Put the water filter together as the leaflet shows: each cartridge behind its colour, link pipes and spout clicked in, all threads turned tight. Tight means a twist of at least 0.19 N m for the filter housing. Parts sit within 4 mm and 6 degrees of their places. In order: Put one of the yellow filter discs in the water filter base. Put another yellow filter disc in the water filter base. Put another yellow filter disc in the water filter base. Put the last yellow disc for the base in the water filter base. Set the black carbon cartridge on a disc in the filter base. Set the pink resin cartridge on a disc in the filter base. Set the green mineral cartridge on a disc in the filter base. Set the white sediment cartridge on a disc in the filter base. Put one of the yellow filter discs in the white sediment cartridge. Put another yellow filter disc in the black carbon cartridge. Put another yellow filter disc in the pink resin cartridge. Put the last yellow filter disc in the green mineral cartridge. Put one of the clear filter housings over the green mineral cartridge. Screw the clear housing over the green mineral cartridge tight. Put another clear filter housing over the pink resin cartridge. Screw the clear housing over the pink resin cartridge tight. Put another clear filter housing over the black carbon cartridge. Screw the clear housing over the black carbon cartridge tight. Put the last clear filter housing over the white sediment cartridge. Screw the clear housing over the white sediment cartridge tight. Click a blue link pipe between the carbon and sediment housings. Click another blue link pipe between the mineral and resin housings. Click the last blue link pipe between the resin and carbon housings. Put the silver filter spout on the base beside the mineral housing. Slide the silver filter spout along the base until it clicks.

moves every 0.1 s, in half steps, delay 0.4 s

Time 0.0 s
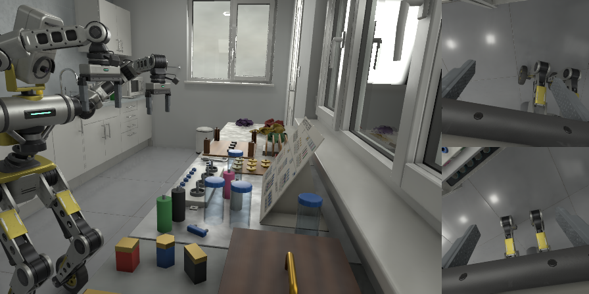C514 R410531479500600500452500412110e340492469 L432546580500600500452500412110e384502633

hold
R500496500 L500496500
R500482500e500482500 L500482500e500482500
R500466500e500464500 L500466500e500464500
R500452500e502456501 L500452500e500454500
R500446500e503458504 L500446500e499454497
R500452500e501458503 L500450500e499456497
R500458500e500458500 L500458500e500458500
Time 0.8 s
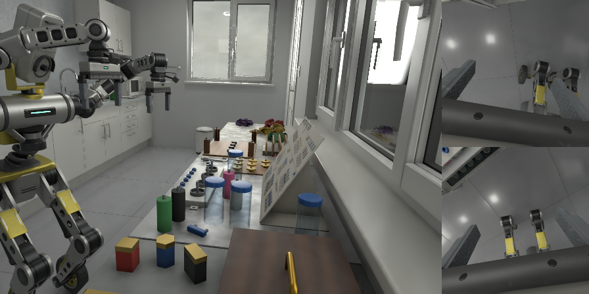C514 R410527479500600500452500412110e340488469 L432542580500600500452500412110e384498633

R500460500e500458500 L500460500e500458500
R500458500e500458500 L500460500e500458500
R500464500e499458497 L500464500e501460503
R500476500e498462495 L500476500e503468504
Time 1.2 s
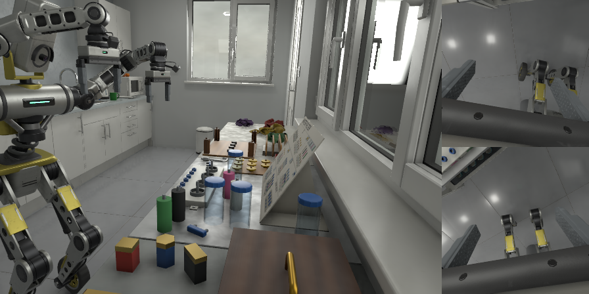C514 R410518479500600500452500412110e341482470 L432533580500600500452500412110e384490633

hold
hold
hold
hold
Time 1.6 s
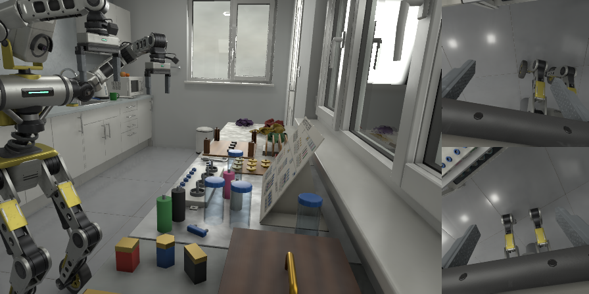C514 R410510479500600500452500412110e340472470 L432525580500600500452500412110e384481633

hold
B502500500
B508500500
B518500500
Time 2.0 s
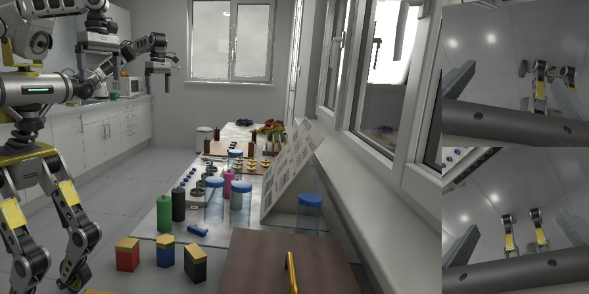C514 R410509479500600500452500412110e340470469 L432525580500600500452500412110e384480633

B529500500
B539500500
B548500500
B556500500
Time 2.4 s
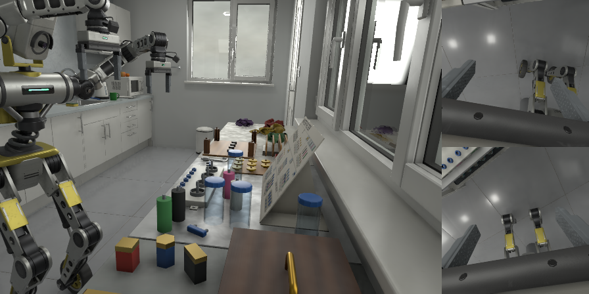C514 R411509478500600500452500412110e341470469 L433524579500600500452500412110e385480632

B562500500
B565500500
B567500500
B568500500
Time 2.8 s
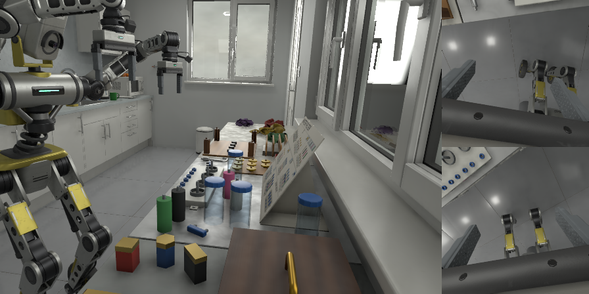C514 R427509470500600500452500412110e355470461 L449524570500600500452500412110e399480625

B567500500
B564500500
B559500500
B552500500
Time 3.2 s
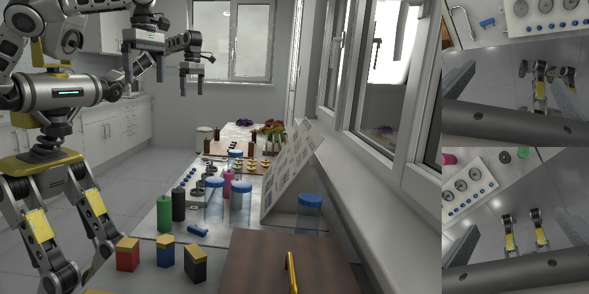C514 R455509454500600500452500412110e386470444 L477524555500600500452500412110e430480608

B544500500
B535500500
B525500500
B515500500
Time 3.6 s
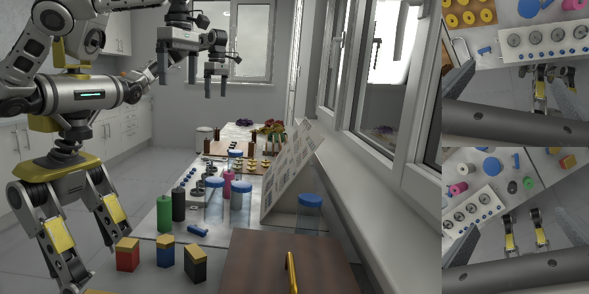C514 R476509443500600500452500412110e403470435 L498524544500600500452500412110e447480599

hold
hold
hold
hold
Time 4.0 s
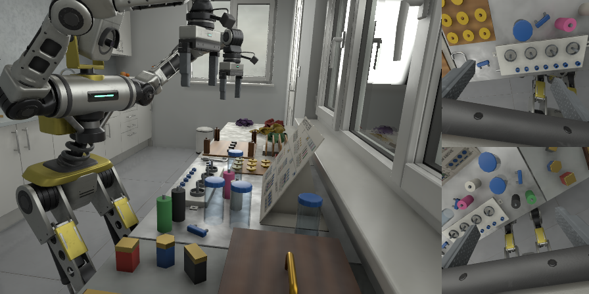C514 R488509436500600500452500412110e417470427 L510525537500600500452500412110e461480591

hold
L506522519500504500460
L512546538500506500460
L516570551500510500460
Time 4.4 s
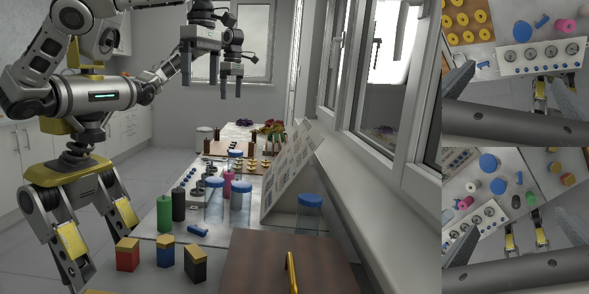C514 R488509436500600500452500412110e418470427 L510524537500600500452500412110e462480590

L518584557500514500483
L518592561500518500500
L519594564500520500500
L520592562500522500500
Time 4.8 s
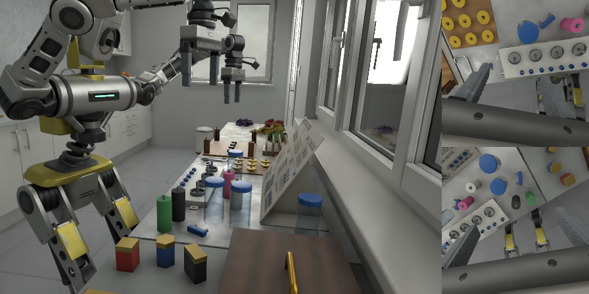C514 R488509436500600500452500412110e418470426 L512531542500600500450500414070e463484593

L520592562500522500500
L520594562501522498500
L521594560501522498500e492646507
L519596559502520501500e482604500
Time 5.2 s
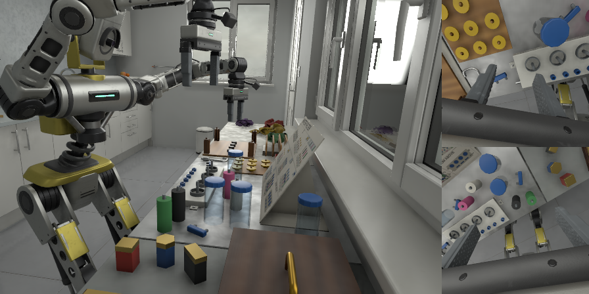C514 R488509436500600500452500412110e419470426 L516553557500600499436499423054e462505605

L517594563503516499500e478572500
L517588558501514498500e479550501
L515582553503510499500e484534501
L511568535503506499500
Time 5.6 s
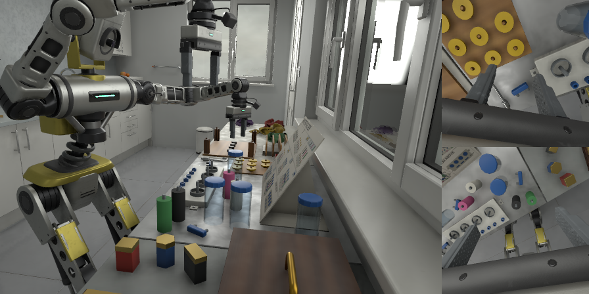C514 R488509436500600500452500412110e419470426 L520573570500600499425499434054e460533607

L506552519
L503528508
L501510503500500500500
hold
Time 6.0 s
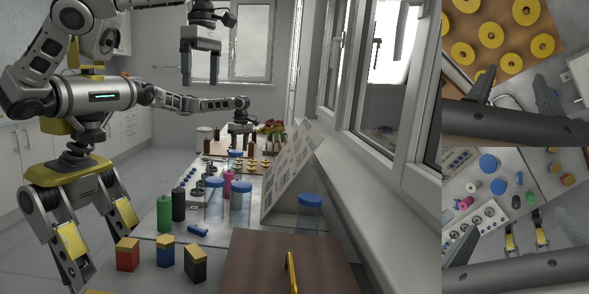C514 R488509436500600500452500412110e419470426 L523589580500600500420500440054e457541607

hold
L498516499
L496534500
L496538500
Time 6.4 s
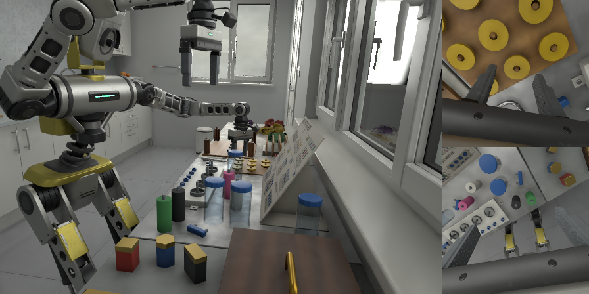C514 R488509436500600500452500412110e419470427 L523595582500600500420500441054e456543607

L498528499
L501516498
L500510500
hold
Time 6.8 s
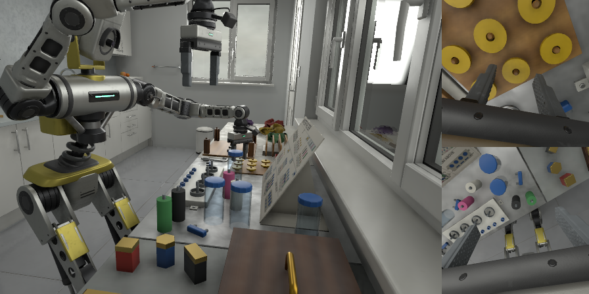C514 R488509436500600500452500412110e419470427 L523600582500600500420500441054e455545606

hold
L500500500500500500460
L500500500500500500460
L500500500500500500460
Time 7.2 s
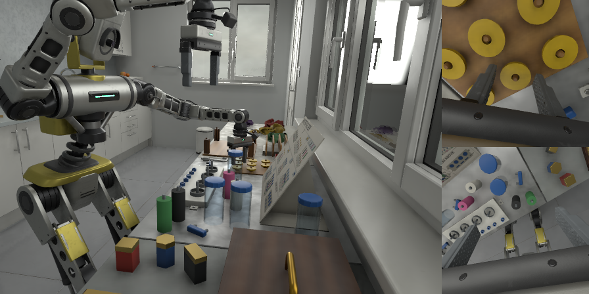C514 R488509436500600500452500412110e419470427 L523602581500600500420500441054e455546606

L500500500500500500490
L500500500500500500490
L500500500500500500490
hold
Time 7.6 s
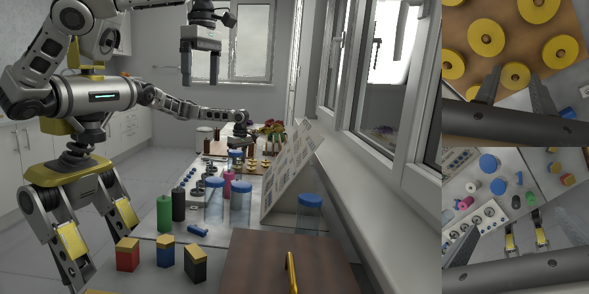C514 R488509436500600500452500412110e419470427 L523603581500600500420500441041e455546606

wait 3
L500468500
L496436495
L477424475
L457434453500500500500
L440452433e485498508
L430470423e489490508
L425478418e495488506
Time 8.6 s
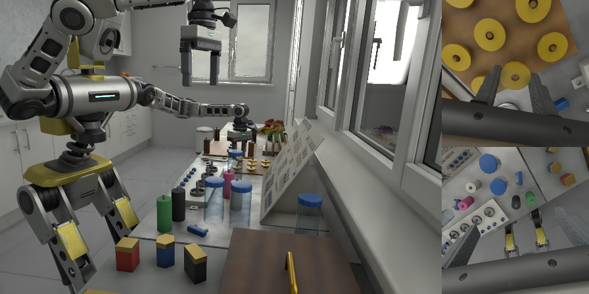C514 R488509436500600500452500412110e419470427 L521592579500600500420500441041e454544607

L426480417e503476506
L429482420e514464503
L436490428e518468500
L454512449
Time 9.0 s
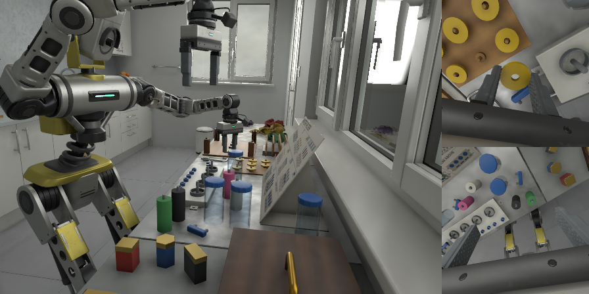C514 R488509436500600500452500412110e419470426 L509585566501600501420501441041e452543608

L473530470
L488524485
hold
hold
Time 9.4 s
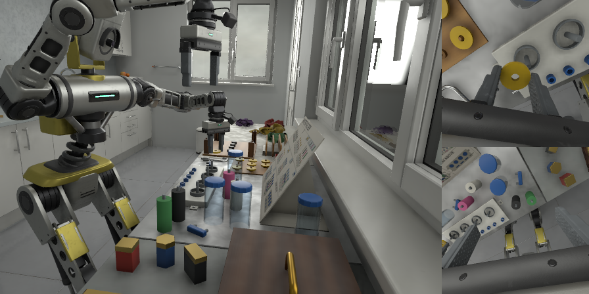C514 R488509436500600500452500412110e419470427 L494582549501600501420501441041e455537609

L500500500
L500502500
L500510500
L499520502501500503500
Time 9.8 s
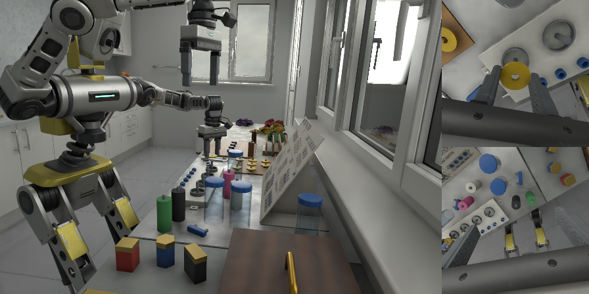C514 R488509436500600500452500412110e419470427 L493586547500600500420500441041e455536609

L499526502
L500528500
L500536500
L500542500
L500534500
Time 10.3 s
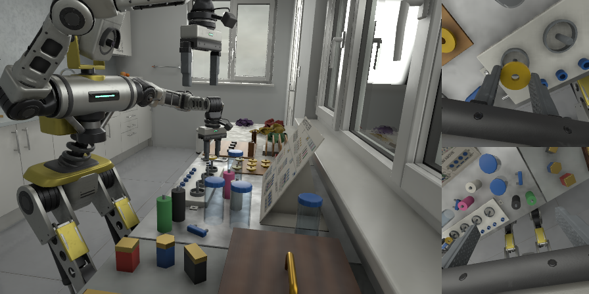C514 R488509436500600500452500412110e419470427 L493588547500600500420500441041e455536609

L501518498
L501508498
hold
hold
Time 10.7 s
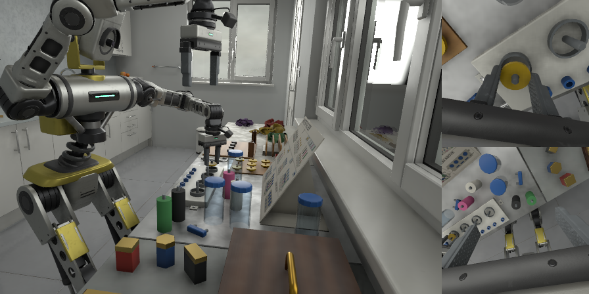C514 R488509436500600500452500412110e419470427 L492595548499600501420500441041e456535609

L500500500500500500511
hold
hold
hold
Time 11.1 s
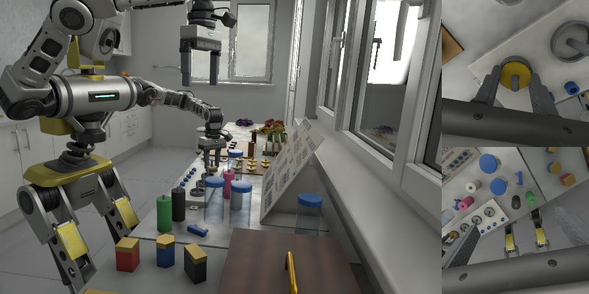C514 R488509436500600500452500412110e419470427 L493598547499600500420500441041e456535609

L500496500
L500468500
L505440503
L532434512500496500500
